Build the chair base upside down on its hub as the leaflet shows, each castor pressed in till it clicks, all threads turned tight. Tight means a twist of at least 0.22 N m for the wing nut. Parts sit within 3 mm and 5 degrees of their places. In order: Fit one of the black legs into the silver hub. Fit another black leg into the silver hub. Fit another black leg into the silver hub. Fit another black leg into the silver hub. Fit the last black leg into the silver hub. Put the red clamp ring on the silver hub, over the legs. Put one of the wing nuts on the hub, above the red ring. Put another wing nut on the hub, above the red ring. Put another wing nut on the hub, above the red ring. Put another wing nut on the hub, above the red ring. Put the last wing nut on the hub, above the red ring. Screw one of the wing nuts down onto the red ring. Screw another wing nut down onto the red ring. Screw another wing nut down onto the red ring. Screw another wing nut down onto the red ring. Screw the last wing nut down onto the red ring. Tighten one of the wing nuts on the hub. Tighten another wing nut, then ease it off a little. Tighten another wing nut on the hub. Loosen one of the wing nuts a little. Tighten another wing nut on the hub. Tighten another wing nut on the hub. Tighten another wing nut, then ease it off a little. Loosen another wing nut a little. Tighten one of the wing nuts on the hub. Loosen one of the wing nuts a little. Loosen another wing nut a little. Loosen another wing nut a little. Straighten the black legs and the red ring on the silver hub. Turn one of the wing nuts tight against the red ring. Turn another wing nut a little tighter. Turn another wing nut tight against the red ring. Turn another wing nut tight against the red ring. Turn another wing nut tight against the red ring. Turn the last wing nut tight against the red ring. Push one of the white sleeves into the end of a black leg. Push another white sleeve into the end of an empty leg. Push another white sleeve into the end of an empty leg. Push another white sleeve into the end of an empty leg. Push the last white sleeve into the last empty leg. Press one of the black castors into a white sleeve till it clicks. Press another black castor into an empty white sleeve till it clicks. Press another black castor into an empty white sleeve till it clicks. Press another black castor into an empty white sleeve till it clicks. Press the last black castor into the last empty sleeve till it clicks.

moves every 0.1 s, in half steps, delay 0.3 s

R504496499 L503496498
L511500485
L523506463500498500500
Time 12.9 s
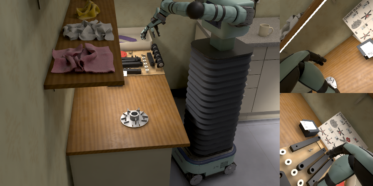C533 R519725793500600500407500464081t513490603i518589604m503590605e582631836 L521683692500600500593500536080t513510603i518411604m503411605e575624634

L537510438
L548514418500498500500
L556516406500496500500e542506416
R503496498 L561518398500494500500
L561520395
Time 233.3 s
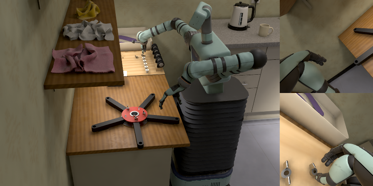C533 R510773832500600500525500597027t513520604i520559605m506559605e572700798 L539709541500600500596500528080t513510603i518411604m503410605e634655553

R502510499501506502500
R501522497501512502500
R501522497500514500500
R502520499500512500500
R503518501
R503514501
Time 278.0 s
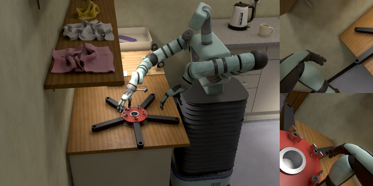C533 R480770617486597483439477424081t509495603i520589604m505589605e523734714 L540709539500600500596500529080t513510603i518411604m503410605e635655552

R470496474t506502500
R464496493
R462496512t501503500
R469496529t498502500
R481496540
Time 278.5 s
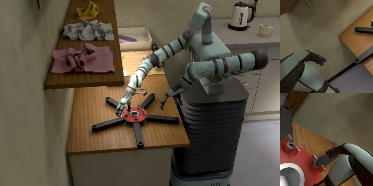C533 R477770609486598483439478424081t516492603i520589604m505589605e523731704 L540709539500600500596500529080t513510603i518411604m503410605e635655552

R501496543t495501500
R518498541t494499500
R534498528t494498500
R540498512
R527496504
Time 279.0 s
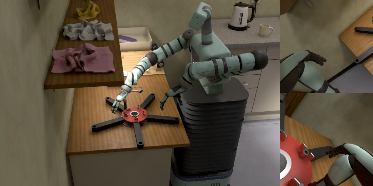C533 R472770616486597483439478424080t516497603i520589604m505589605e522730709 L540709539500600500596500529080t513510603i518411604m503410605e635655552

Rt502497499
Rt504497499
R504496502
Rt506496500
Rt506496500
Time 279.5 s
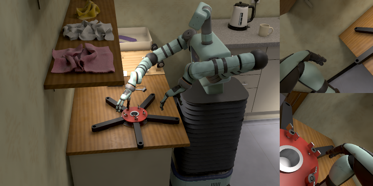C533 R477770619486597483439478424079t509498603i520589604m505589605e522733714 L540709539500600500596500529080t513510603i518411604m503410605e635655552

Rt507496500
hold
Rt506496500
Rt506497499
Rt506497499
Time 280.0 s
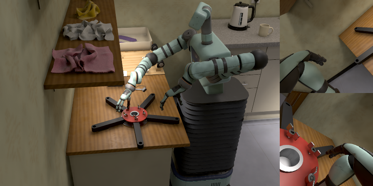C533 R478770619486597483439478424079t511497604i520589604m505589605e522733715 L540709539500600500596500529080t513510603i518411604m503410605e635655552

Rt506497499
hold
hold
hold
hold
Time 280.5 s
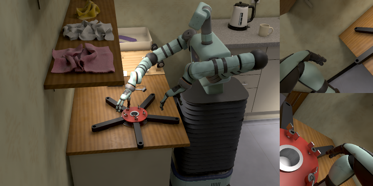C533 R477770619486597483439478424080t513496603i520589604m505589605e522733715 L539709539500600500596500529080t513510603i518411604m503410605e635655552

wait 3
R504484499
R506470501
R507456500
R509448499
R516456499498502501500t503498500
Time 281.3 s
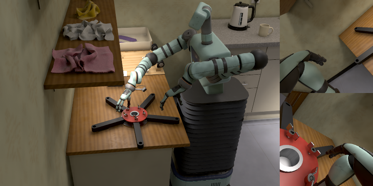C533 R477769619486597483439478424081t514496603i520589604m505589605e522733715 L539709539500600500596500529080t513510603i518411604m503410605e635655552

R523474499497502502500t496496501e497496507
R535488498493500505500
R544496497493500505500t496498500
R539504497495500503500t498499500
R528514498497500502500
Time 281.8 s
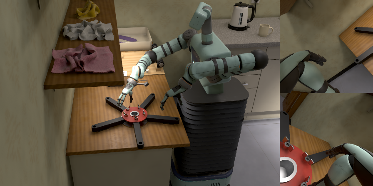C533 R481759618485597481439476425081t517492603i520589604m505589605e521730716 L540709539500600500596500529080t513510603i518411604m503410605e635655552

R516528499
R507538500
R504534502
R502526503
R501512502
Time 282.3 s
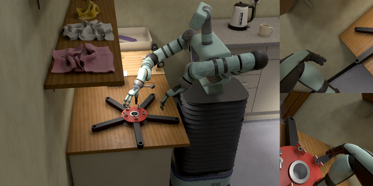C533 R489763617482596478439471426081t513489603i520589604m505589605e524736717 L540709539500600500596500529080t513510603i518411604m503410605e635655552

hold
hold
R510496518
R519496531
R528496527
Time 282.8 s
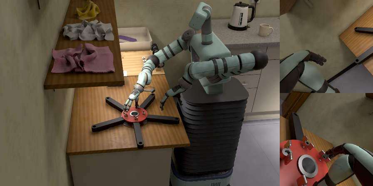C533 R489769617482596478439471426081t513489603i520589604m505589605e525739717 L540709539500600500596500529080t513510603i518411604m503410605e635655552

R539498514
R540498494t501497499
R534498475t502497499
R518496463t503497499e501498466
R502496460e496490462
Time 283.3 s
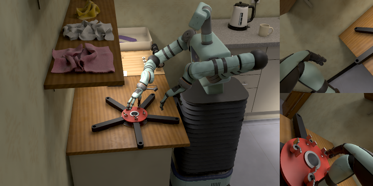C533 R495769622482596477440471426081t511491604i520589604m505589605e527742722 L539709539500600500596500529080t513510603i518411604m503410605e635655552

R483496465498500501500e495486465
R470496477t502503501
R462496494
R462496512t500504502
R469496529t498504502
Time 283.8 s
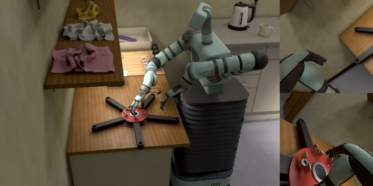C533 R497769612482596477440471426081t513486602i520589604m505589605e527741714 L540709539500600500596500529080t513510603i518411604m503410605e635655552

R481498540t496505501
R498498543t493504501
R515498543t492500500
R531498532t494497499
R542498515t496495498
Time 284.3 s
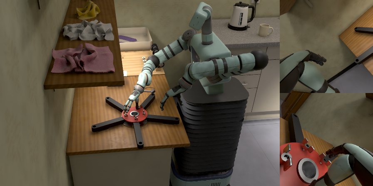C533 R489769616482596477440470426081t519492604i520589604m505589605e525739716 L540709539500600500596500529080t513510603i518411604m503410605e635655552

R544498494t499494498
R537498477t501494498
R520498465t503495498e501498466
R504498461t505497499e496490459
R486498466t504500500
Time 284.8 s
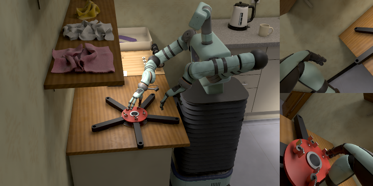C533 R497769621481595477440470426081t508492603i520589604m505589605e528743722 L540709539500600500596500529080t513510603i518411604m503410605e635655552

R471496476t503502501
R464496490t502504501
R461496507t503506502
R466496525t501507502
R478496539t498507502
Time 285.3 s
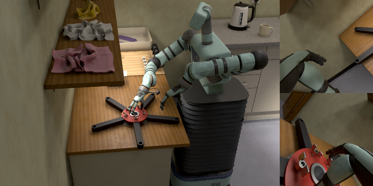C533 R496769612482596477440471426081t512485601i520589604m505589605e527741713 L540709539500600500596500529080t513510603i518411604m503410605e635655552

R496496544t495506501
R513498544
R528500534t494498499
R540500519t493497498
R544500497
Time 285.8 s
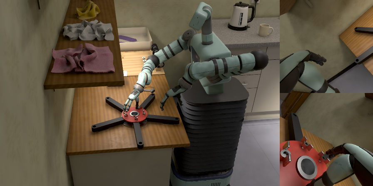C533 R489768617481596477439470426081t518496604i520589604m505589605e525739718 L540709539500600500596500529080t513510603i518411604m503410605e635655552

R540498480t499497499
R526498467t502498500e502500467
R509498460t505498500
R490496464t507500500
R474494472t507501500
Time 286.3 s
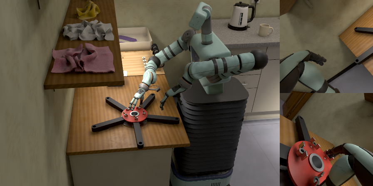C533 R498769620481596477440470426081t507496602i520589604m505589605e528743721 L540709539500600500596500529080t513510603i518411604m503410605e635655552

R463496489
R458496507
R465496524
R477496537
R496496544t496500500
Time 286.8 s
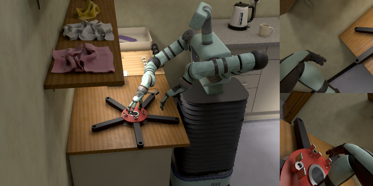C533 R495769611482596477440471426081t514492602i520589604m505589605e527740712 L540709539500600500596500529080t513510603i518411604m503410605e635655552

R512498543t495499500
R528500534t494498500
R541500521
R543498499
R538498481e504506481
